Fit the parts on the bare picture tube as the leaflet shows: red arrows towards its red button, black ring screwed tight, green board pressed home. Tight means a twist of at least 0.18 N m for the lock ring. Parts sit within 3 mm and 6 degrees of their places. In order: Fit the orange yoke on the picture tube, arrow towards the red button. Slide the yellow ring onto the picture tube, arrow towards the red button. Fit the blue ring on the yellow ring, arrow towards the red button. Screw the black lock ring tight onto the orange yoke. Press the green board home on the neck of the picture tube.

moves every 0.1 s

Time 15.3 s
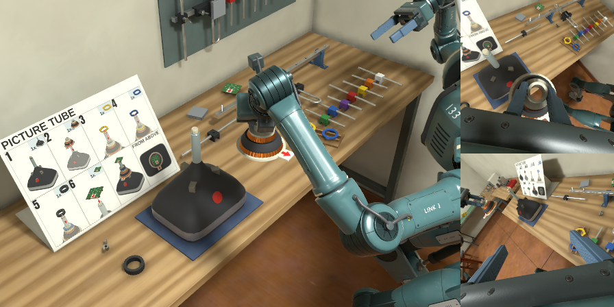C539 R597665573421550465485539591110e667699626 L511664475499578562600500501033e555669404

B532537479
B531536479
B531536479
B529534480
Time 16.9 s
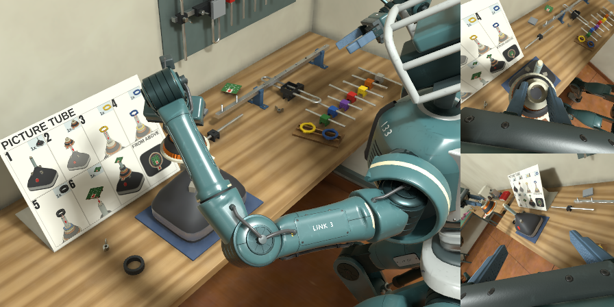C539 R570665560417551476497539592110e646699604 L472664474507578562599500489033e506669398

L502499515
L505499530
L507500541500499499500
L506502544501499499500
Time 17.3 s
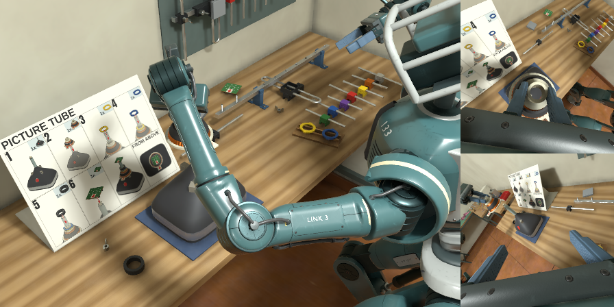C539 R570665561417550476497539592110e646699604 L474664487507578562599499489033e504668405

L505511538
L504521529
L503529515
L501532505
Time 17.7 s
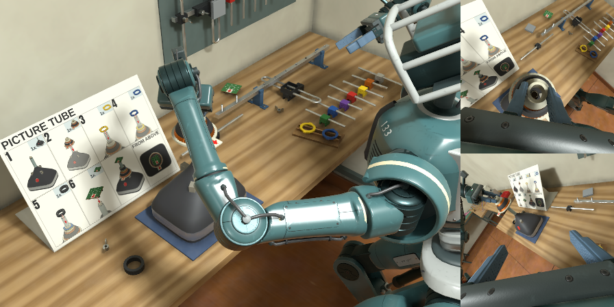C539 R570665561417550476497539592110e646699604 L475674498507578562599499490033e502672410

L500530500
L500527499
L500526499
L500528499
